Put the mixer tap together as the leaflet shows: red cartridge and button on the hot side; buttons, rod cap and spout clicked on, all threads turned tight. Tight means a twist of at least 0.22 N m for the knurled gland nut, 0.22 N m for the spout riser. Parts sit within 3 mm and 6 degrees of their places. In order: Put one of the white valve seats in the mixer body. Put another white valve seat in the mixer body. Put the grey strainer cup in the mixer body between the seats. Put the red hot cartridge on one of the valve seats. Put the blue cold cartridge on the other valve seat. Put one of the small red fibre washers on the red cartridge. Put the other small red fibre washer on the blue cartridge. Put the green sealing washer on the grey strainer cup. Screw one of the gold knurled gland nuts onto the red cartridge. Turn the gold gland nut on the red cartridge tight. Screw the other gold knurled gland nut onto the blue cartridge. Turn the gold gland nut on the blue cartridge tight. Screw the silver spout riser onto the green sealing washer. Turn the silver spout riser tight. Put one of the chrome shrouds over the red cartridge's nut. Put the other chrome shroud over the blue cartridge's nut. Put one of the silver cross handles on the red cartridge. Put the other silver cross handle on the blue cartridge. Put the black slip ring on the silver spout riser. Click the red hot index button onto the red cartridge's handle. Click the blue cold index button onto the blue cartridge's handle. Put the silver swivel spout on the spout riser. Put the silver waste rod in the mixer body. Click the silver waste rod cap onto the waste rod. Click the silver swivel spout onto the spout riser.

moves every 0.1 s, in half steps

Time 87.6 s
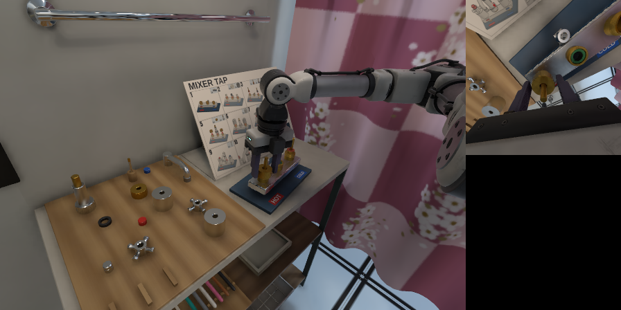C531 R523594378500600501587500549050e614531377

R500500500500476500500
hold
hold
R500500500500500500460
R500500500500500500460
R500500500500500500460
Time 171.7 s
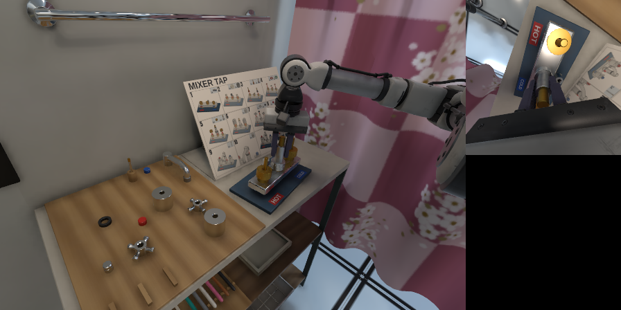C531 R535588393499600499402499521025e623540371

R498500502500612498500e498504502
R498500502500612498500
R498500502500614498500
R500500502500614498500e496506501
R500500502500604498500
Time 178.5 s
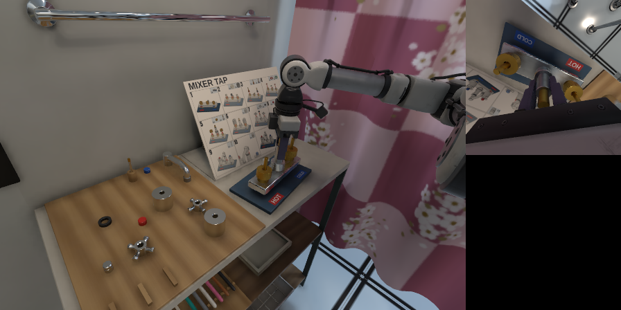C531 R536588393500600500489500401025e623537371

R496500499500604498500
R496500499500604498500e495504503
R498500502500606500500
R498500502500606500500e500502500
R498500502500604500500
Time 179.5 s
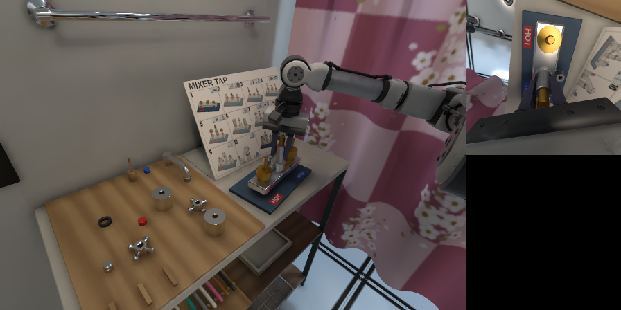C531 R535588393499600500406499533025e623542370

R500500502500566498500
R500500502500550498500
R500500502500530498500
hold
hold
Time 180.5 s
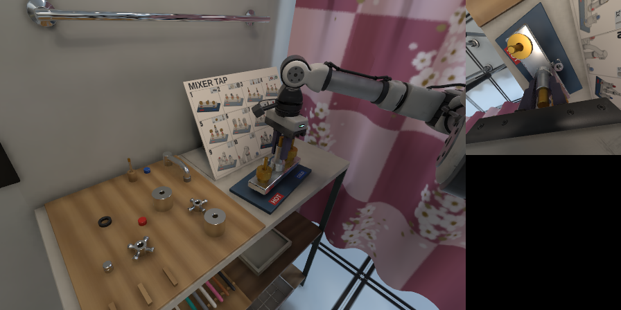C531 R535588393499600500450499587025e623543370

R500500500498508500500
hold
hold
R500500500500526498500
R500500502500550498500
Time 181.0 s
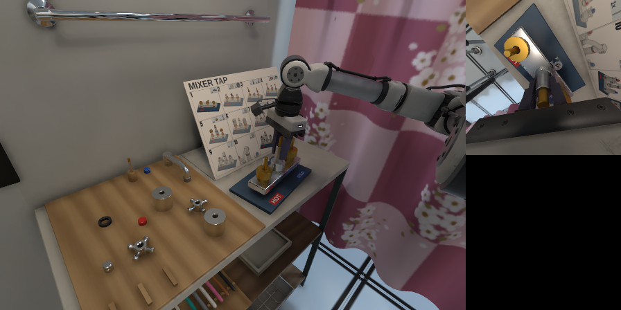C531 R535588393499600500462499592025e623543370

R500500500500550500500e496500501
R500500500500538500500
R500500500498522500500
R500500500498510500500
hold
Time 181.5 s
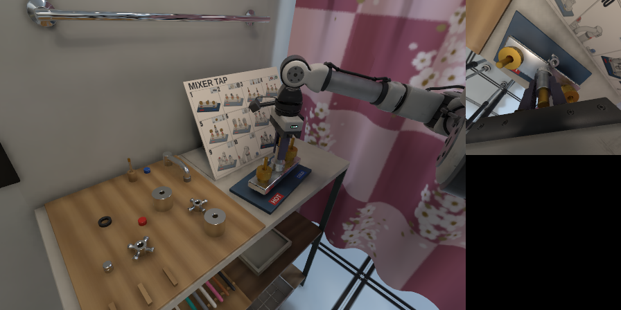C531 R535588393499600500484500599025e623544370

hold
R500500500500502498537
hold
hold
hold
hold
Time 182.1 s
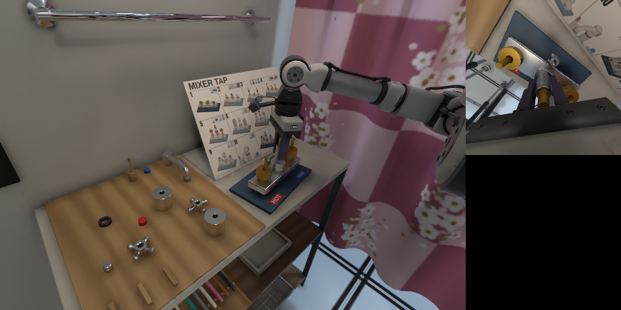C531 R535588393499600501484499599029e622544370

hold
hold
hold
R500496500
R502480500
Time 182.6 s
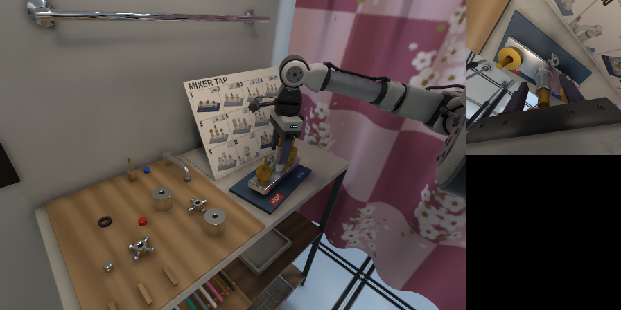C531 R535588393500600500484499599062e622543371

R502458500e503458505
R500438500e505428507
R496430497500496500500e503414507
R483446481498484500500
R466466461498470500500e479456514
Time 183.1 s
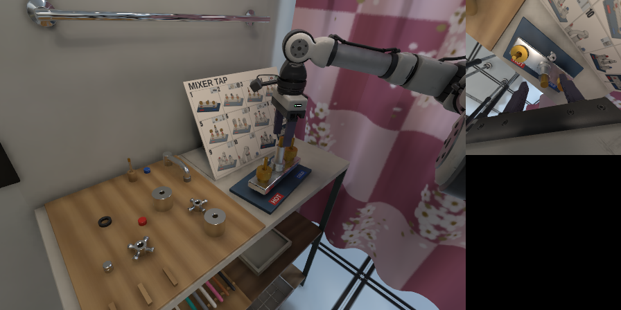C531 R534574392500600500480500598062e622528372

R455496447500450502500e468482519
R451514444500434502500e463502522
R453524445500428500500e463518524
R456524449500426500500e459516523
R458524450498426500500e457514523
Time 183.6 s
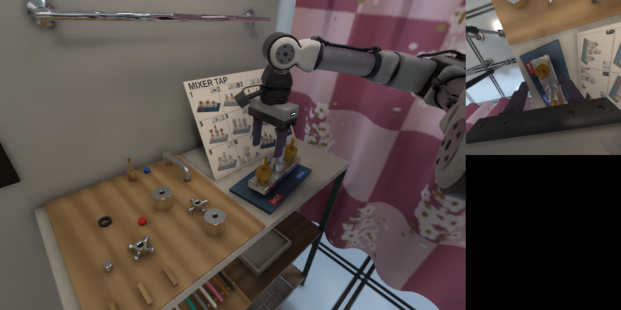C531 R522576377500600500429500571062e612528378

R458522452498426500500e458516521
R460522454500426502500e458516519
R462522454500426502500
R462522454500426500500
R460522452500426500500
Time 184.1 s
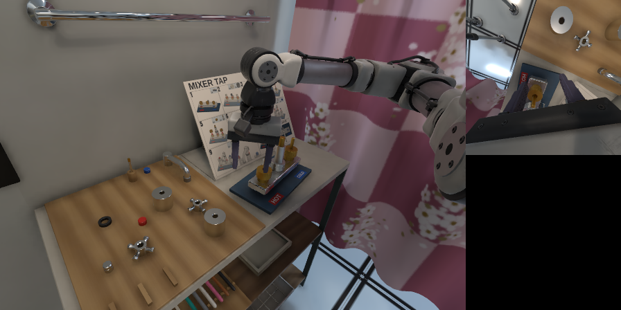C531 R512582366500600500401500516062e600532384

R458524452498426500500e442508516
R458524452498426500500
R458524450500426500500
R455528447500428502500
R453530447500434502500
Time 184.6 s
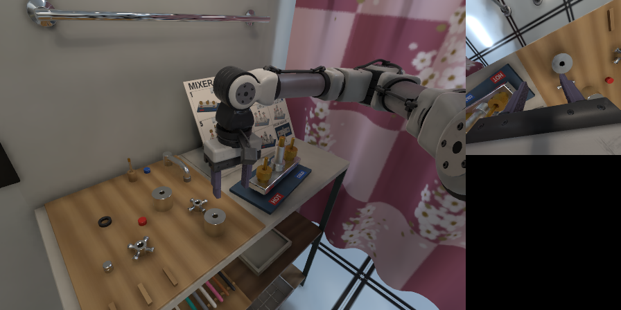C531 R500589351500600500417500444062e583535387

R456534449500442500500e426512505
R468536462500464500500e445510502
R482532476
R494518491
R498506498
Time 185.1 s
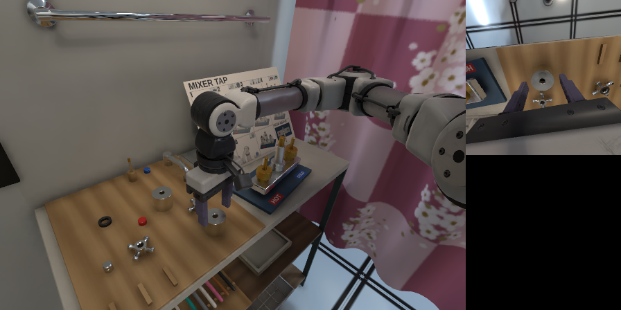C531 R492597343500600500436500423062e571538388

hold
hold
R499514504
R501530506
R501536504
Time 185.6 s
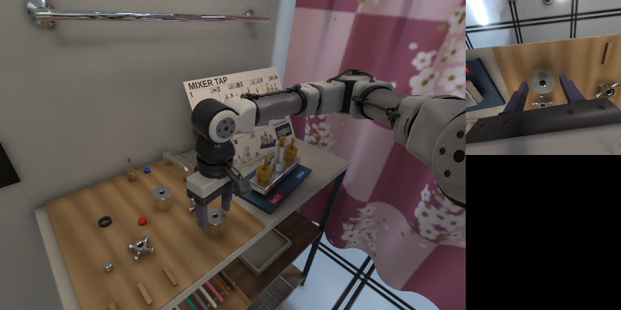C531 R492601344500600500435500424062e572540388

R500530502
R500516500
R500506500
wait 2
R500500500500500500460
R500500500500500500460
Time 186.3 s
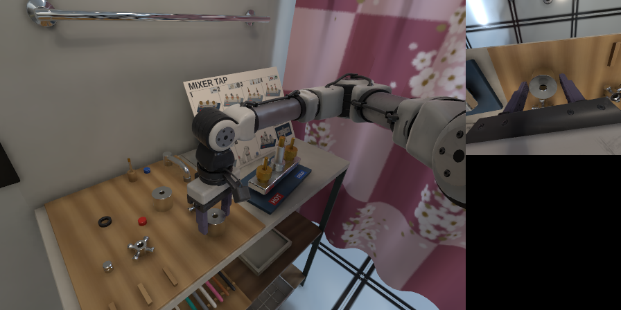C531 R492604344500600500435500424062e572542387

R500500500500500500460
hold
R500500500500500500460
R500500500500500500490
R500496500500500500490
R502478502500500500490
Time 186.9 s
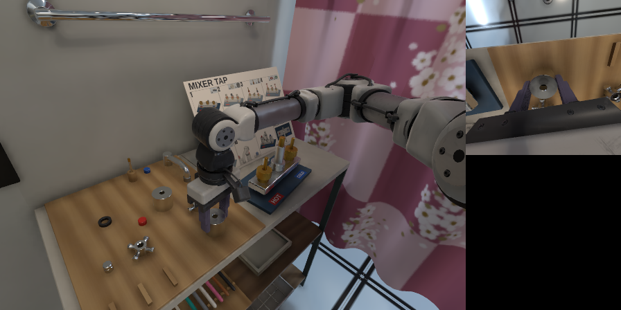C531 R492604344500600500435500424048e572542387

R505456505
R515438517e524460504
R527426531e538456501
R540428546e560464497
R550436558e576468494
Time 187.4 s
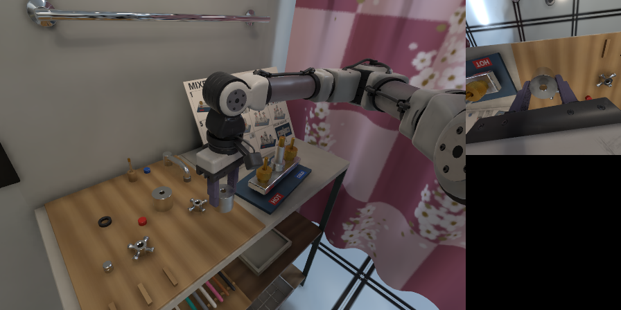C531 R498588350500600500435500424048e580534388

R559446566e586472485
R563450568e585478481
R562454570e581480478
R562460570
R559462568
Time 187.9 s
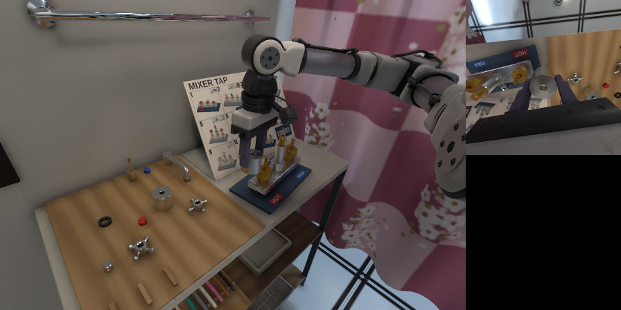C531 R514575368500600500436500424048e603528382

R554472561
R540490546
R525504529e523502488
R510508512e513500494
R503506505e502500498
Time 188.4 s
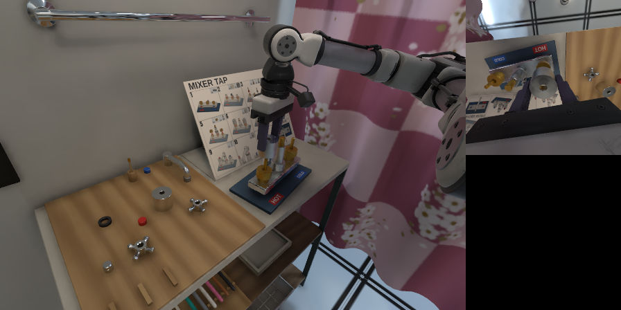C531 R523572379500600500435500424048e613528378

Re498496500
hold
hold
R500510498
R500522498
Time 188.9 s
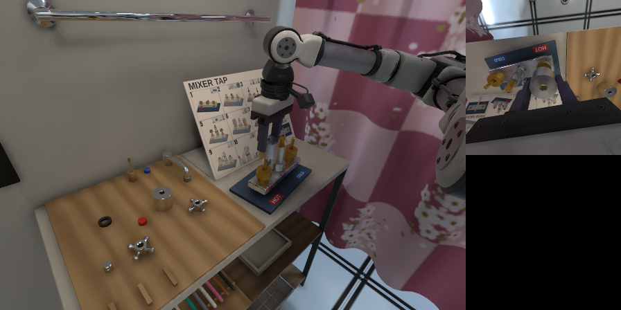C531 R523574379500600500435500424048e613528378

R500526498498500500500
R500524500
R498524500
R498526498
R500526498
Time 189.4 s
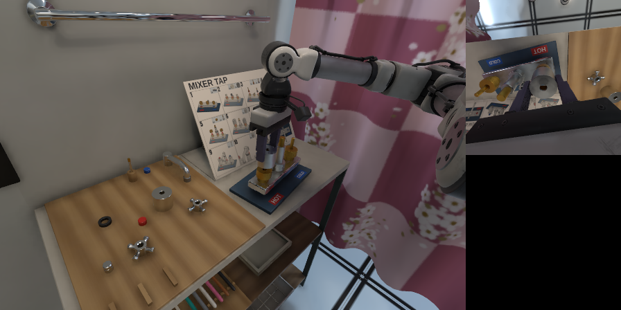C531 R523581378500600499435500424048e613533378

R502524500
R500522500
R500520500
R500528498
R500536500
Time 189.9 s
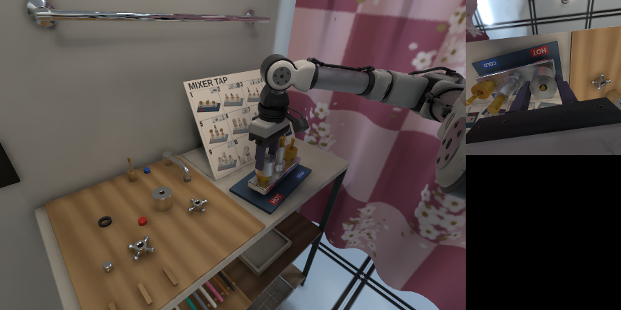C531 R523587378500600499435500424048e614536377

R498536500e502512498
R500530500
R500516500
R500504500
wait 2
R500500500500500500515
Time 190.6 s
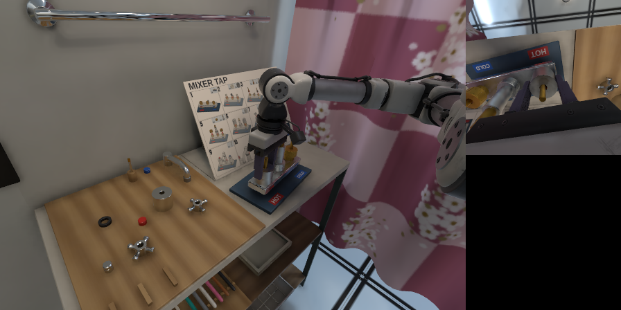C531 R523593378500600499435500424048e614539377

hold
hold
hold
hold
hold
R500490500
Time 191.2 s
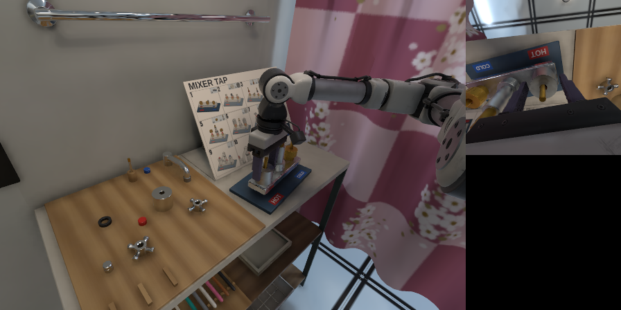C531 R523593378500600499435500424063e614539377

R500468500
R500446500
R498430500
R475442493
R438472484e437476531
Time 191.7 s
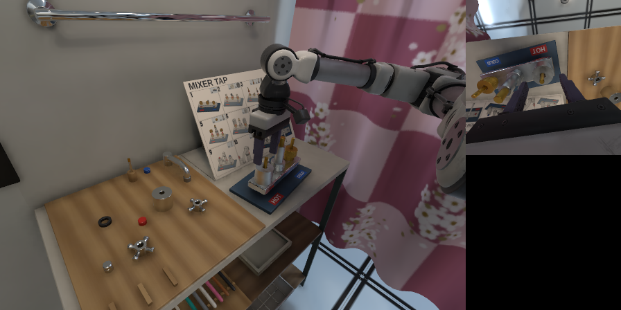C531 R521580378500600500435500424063e611533378

R409502477e405488540
R399518475e393496537
R399524473
R401522476
R401524476
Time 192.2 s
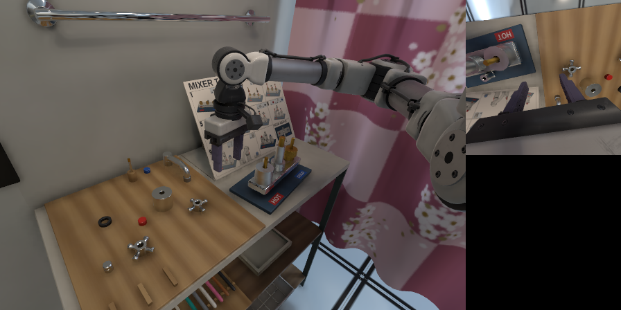C531 R498583372501600499435500424063e585532387

R401528474
R401528474e396508499
R401526474e398506493
R405526476e402508490
R413534478e411512486
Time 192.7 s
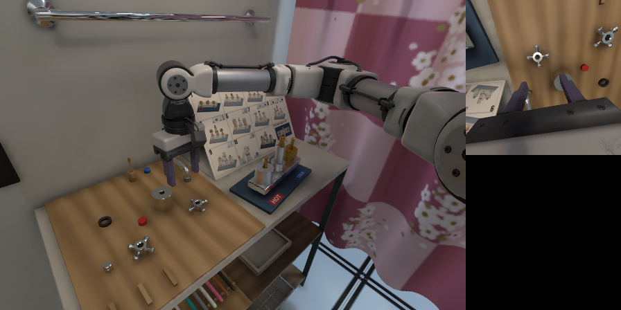C531 R469590364501600499435500424063e557535387

R432532485e432512485
R457530490e457514488
R481528494
R492514499
hold
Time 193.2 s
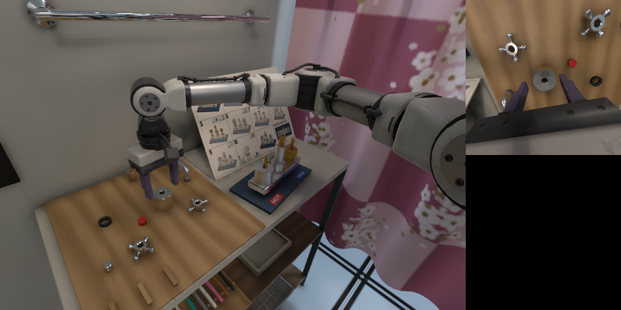C531 R459597362500600499435499424063e547538385

hold
hold
hold
R498514498
R496528497
R496532497
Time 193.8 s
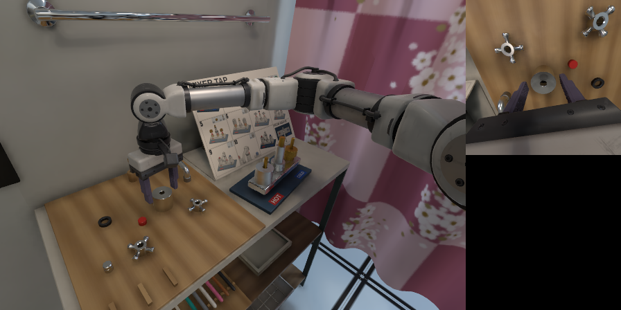C531 R458600361500600499435499424063e546540385

R500528500
R502518500
R500506500
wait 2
R500498500500500500460
R500500500500500500460
R500500500500500500460
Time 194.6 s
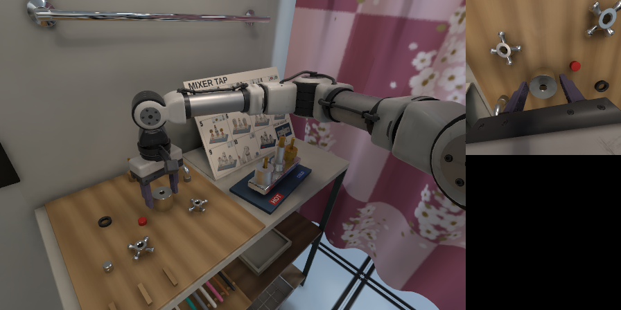C531 R458604361500600499435499424063e546542384

hold
hold
R500500500500500500460
R500496500500500500490
R502478502500500500490
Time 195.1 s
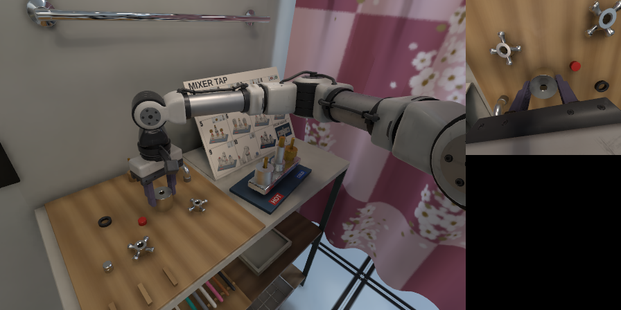C531 R458604361500600499435499424048e546542384

R503456505500500500490
R514436513e515460509
R526426523
R544428539
R558440551
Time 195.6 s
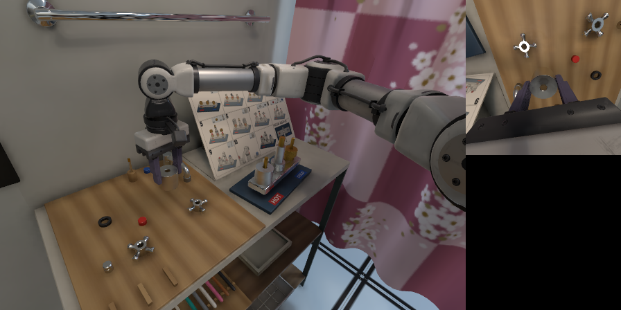C531 R464588366500600499435499424048e553534387

R569454557
R577466559
R581476560e584482505
R583482558
R585484556
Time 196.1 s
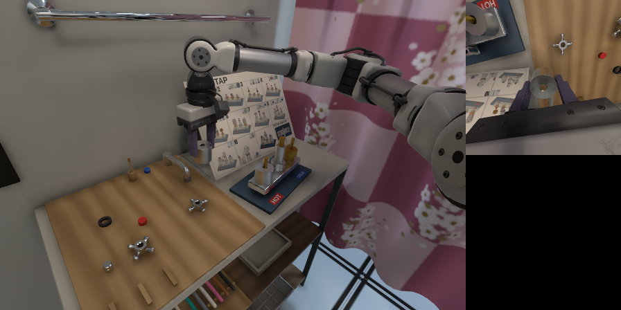C531 R484579382500600499435499424048e574530388

R588484553
R591484549e586492487
R591484547e584490483
R592484543e583494479
R594486540e582498474
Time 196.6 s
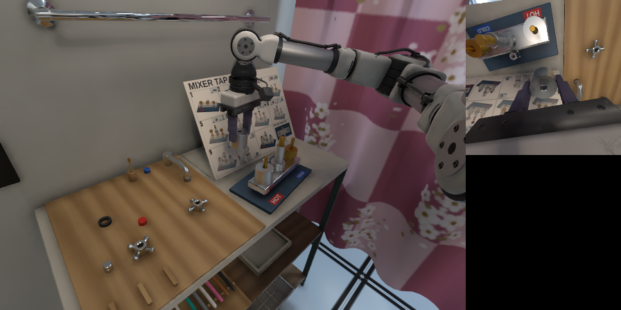C531 R508575395500600499436500424048e598529384

R595484538e582496472
R595484536e575496467
R598484532e574490463
R597486528e577466455
R591490523e571468454
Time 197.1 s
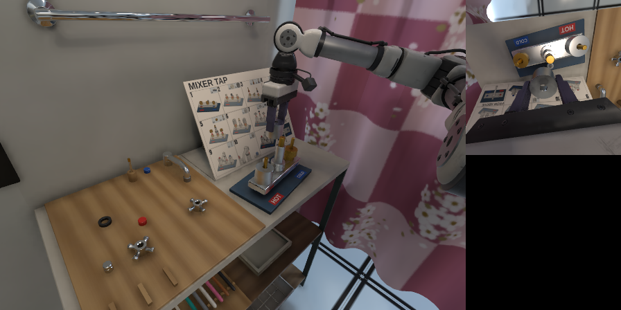C531 R531571404500600500436500424048e619525374

R582498519e556486460
R559506513
R535516508
R516512503
R504508501
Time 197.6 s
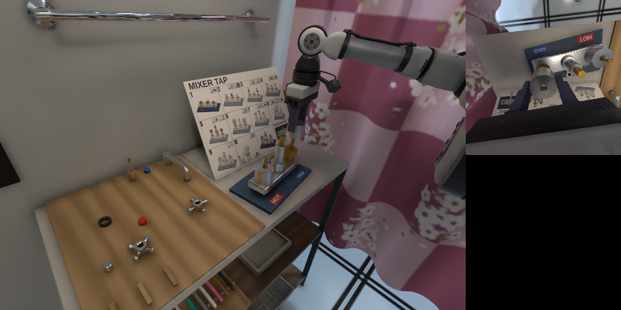C531 R548573407500600500435500424048e628525367

hold
hold
hold
R500510500
R500520500
R500524500
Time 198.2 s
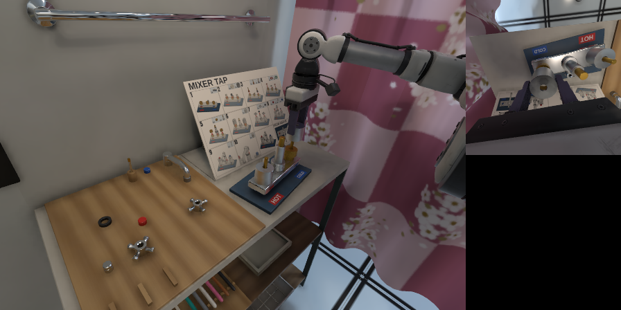C531 R548575407500600500435500424048e628527367

R500524502
R498524502
R498524502
R498524500
R500522500e502504498
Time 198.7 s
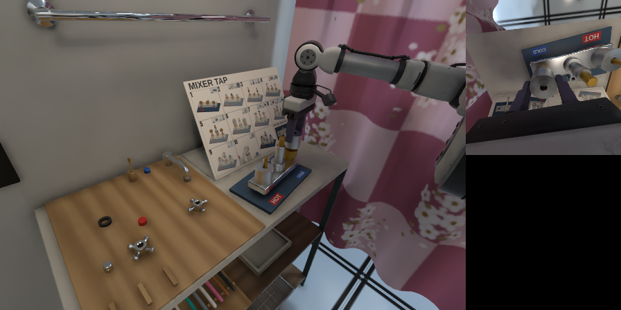C531 R547582408501600500435500424048e628530368

R500520500
R500520500
R500528500
R500538500
R500538500
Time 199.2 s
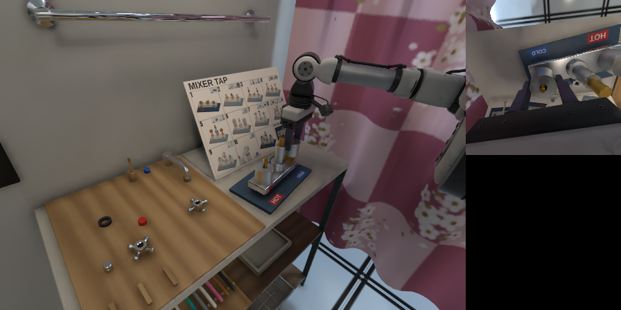C531 R547589408501600500435500424048e628534367

R500528500
R500514500
hold
R500500500
hold
R500500500500500500521
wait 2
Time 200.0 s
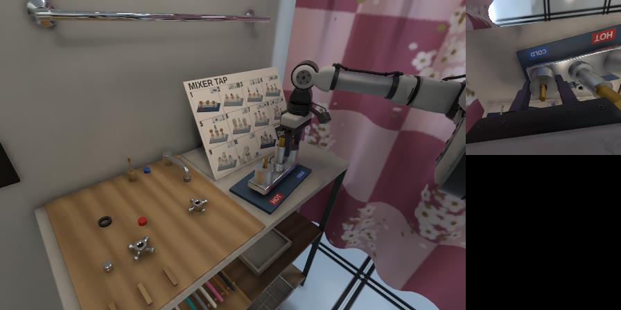C531 R547593408501600500435500424048e628536367

hold
hold
hold
R500496500
R500478500
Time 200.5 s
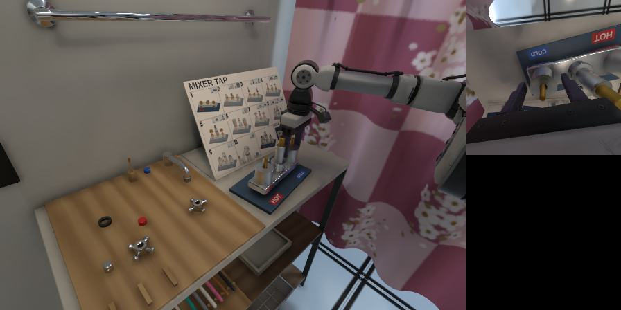C531 R547592408501600500435500424069e628536367

R500454500e502474500
R500432500
R496418499
R473418493e481454515
R446426484500502500500e465454526
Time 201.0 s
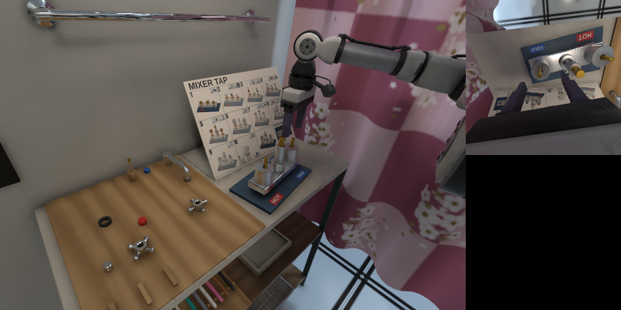C531 R544573407500600500435500424069e627527369

R420456471500504500500e446470537
R403490462498504500500e431488544
R400516455500504500500e425498543
R403530452500506500500e430506538
R408536446500506500500
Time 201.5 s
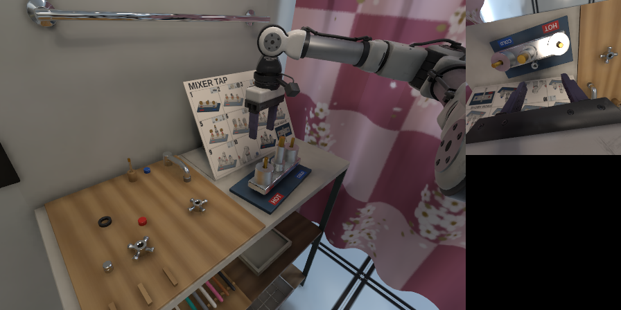C531 R519574395501600500432500427069e610523379

R411538443500506500500
R414538439
R416538436500504502500e427514523
R419536430500506502500e423514520
R424536427500506500500e422514516
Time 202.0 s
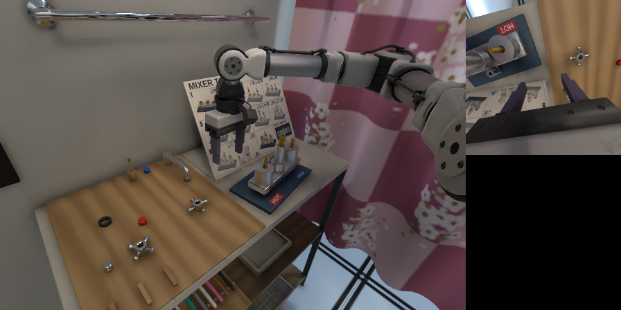C531 R496584378501600499428500430069e589527387

R429540424500504500500e416516513
R435544425500504500500
R444548431502504502500
R456556441
R474556463
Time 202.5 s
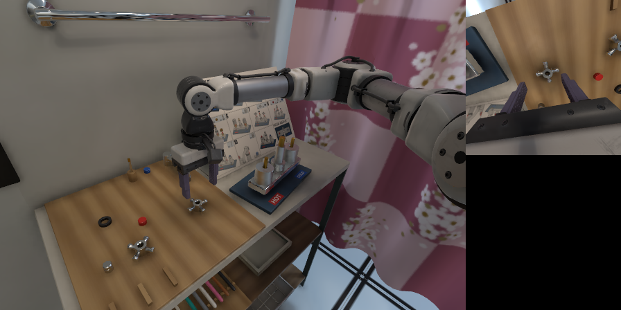C531 R481597360500600500426500433069e569534388

R487546483e484518499
R497526495e496506499
Re502502500
R500500500
hold
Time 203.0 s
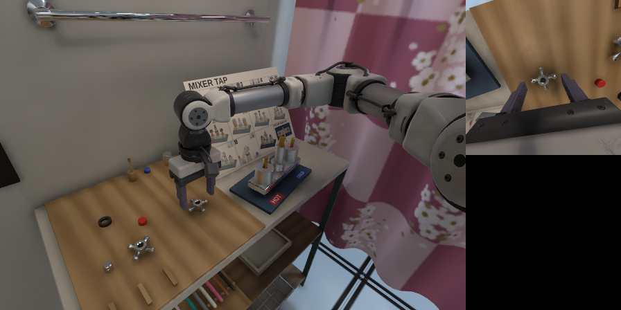C531 R481602359500600500426500433069e566536388

R500500500
R500514502500502500500
R500528502
R500532502
R500528500
